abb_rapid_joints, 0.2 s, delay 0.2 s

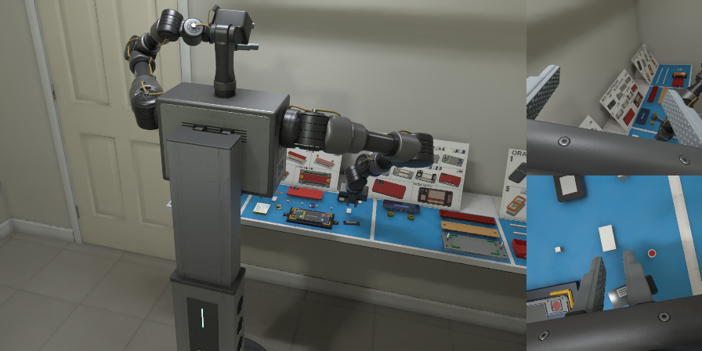R joints 66 61 -108 107 -25 -38 -65, 504 -390 71, 50 1 -86, 2 -100 -1, 20. L joints 104 35 -38 137 -64 -14 -62, 406 27 735, 46 -88 -7, -82 -39 -42, 110. Torso joints 863. Base. Camera -1124 -441 1033, 85 23 -47, 28 -96 3
T_ROB_R: MoveAbsJ [65.9,60.8,-108.3,106.8,-24.8,-38.1,-65.2], vmax, fine, tool0;
T_ROB_R: g_MoveTo 20.3;
T_ROB_L: MoveAbsJ [103.9,34.5,-38.2,137.2,-64.4,-13.9,-62.2], vmax, fine, tool0;
T_ROB_L: g_MoveTo 110.0;
Set_torso [862.6];
Set_base [0.0,0.0,0.0];

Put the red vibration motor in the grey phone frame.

T_ROB_R: MoveAbsJ [63.7,61.2,-111.2,96.3,-16.5,-29.1,-72.0], vmax, fine, tool0;
T_ROB_L: MoveAbsJ [104.0,34.5,-38.2,137.1,-64.4,-13.9,-62.2], vmax, fine, tool0;
